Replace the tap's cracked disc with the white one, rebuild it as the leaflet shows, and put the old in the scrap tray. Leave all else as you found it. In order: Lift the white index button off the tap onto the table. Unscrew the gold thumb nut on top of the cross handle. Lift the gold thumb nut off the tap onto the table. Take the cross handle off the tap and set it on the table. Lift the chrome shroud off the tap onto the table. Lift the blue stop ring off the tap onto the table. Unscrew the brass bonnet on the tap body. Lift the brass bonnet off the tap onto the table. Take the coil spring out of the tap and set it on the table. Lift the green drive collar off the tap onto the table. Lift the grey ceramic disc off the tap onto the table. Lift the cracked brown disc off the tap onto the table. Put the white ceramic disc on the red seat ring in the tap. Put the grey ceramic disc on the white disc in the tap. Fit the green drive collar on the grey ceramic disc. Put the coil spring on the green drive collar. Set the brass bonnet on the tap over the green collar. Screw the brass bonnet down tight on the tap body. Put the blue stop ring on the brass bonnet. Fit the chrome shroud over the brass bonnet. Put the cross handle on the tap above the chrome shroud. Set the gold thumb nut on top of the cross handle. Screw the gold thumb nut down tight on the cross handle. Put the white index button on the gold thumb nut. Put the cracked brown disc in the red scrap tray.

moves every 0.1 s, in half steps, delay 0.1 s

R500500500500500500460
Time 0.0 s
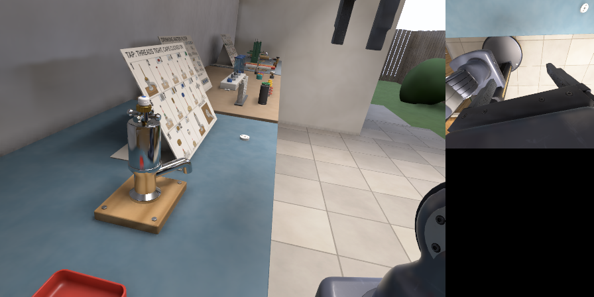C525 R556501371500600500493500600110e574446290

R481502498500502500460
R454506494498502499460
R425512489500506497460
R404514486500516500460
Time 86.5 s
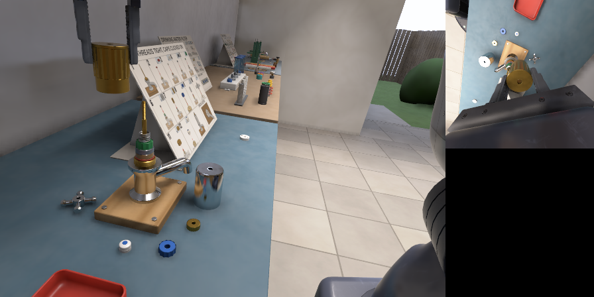C525 R463515348500600500411500454047e539453314

R483522474499536502500
R487526477499536502500
R489528479500536500500
R490530480500536500500
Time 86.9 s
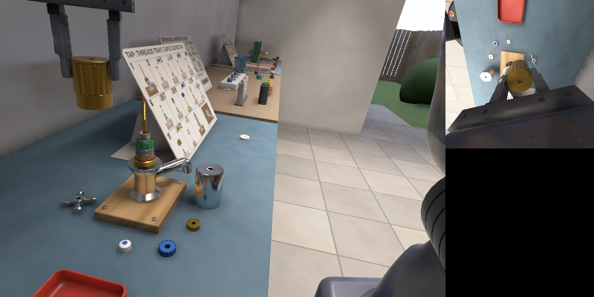C525 R459521342500600500401500484047e536454312

R491530483500536500500
R491532485500536500500
R493534487500536500500
R494536488500536500500
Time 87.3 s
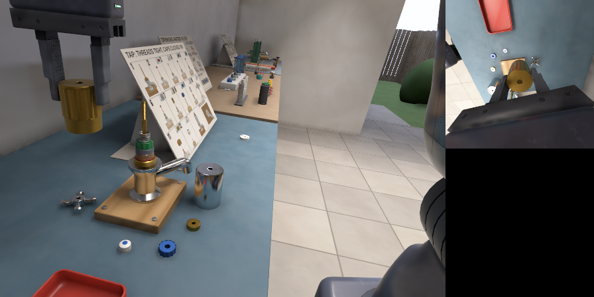C525 R457527338500600500400500508047e535454312

R496536489500536500500
R496536492500536500500
R496536492502536501500
R498536493500536500500
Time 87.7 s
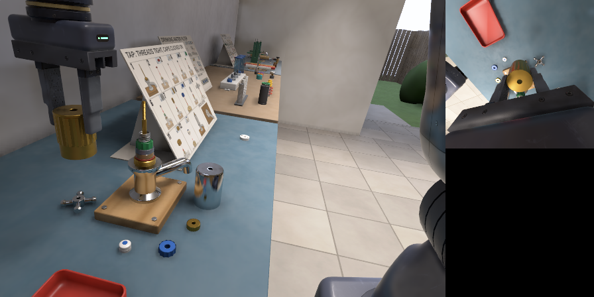C525 R455537336500600500408500539047e531456312

R498536493500536500500
R499536494500534500500
R499536494500536500500
R500536497500536500500
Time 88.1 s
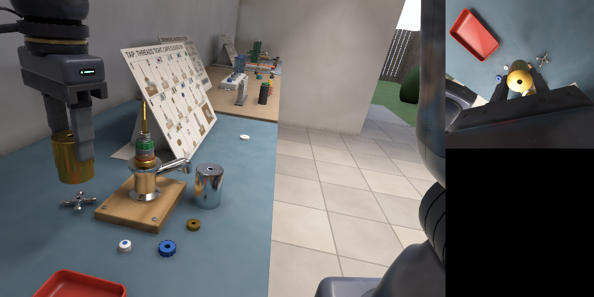C525 R454546334501600500422500562047e528458312

R500538497502536501500
R500538497502536501500
R501546496500536500500
R500556497499534502500
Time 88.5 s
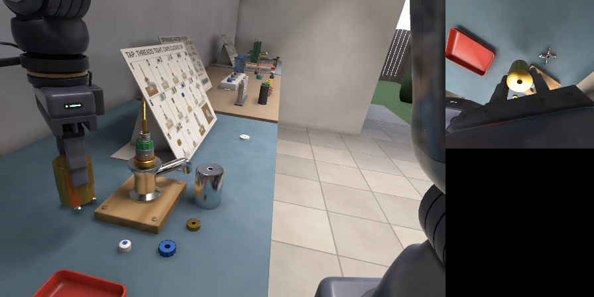C525 R454555334500600501442500581047e525460313

R501568498499526502500
R503574500500518500500
R503556500
R501530498
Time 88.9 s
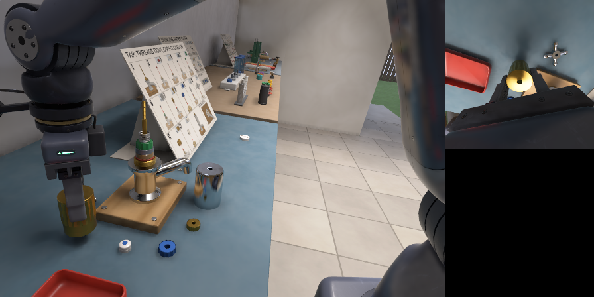C525 R453570333500600500457500590047e519464315

R503510500
R503502500
hold
hold
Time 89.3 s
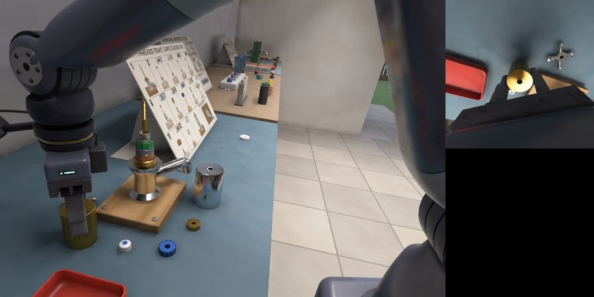C525 R453572333500600500457500590047e518464315

hold
R503502500
hold
hold
R503504500500500500513
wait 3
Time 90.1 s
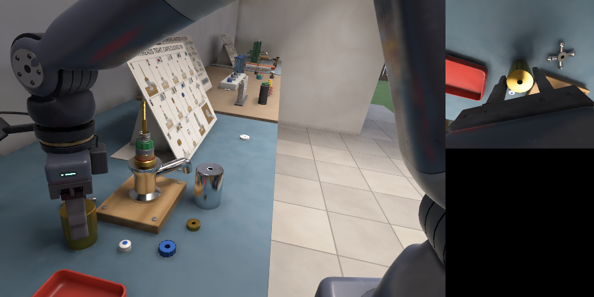C525 R454573333500600500457500590060e518465315

R500484500
R500456500
R502428501500506500500
R502408504500516500500
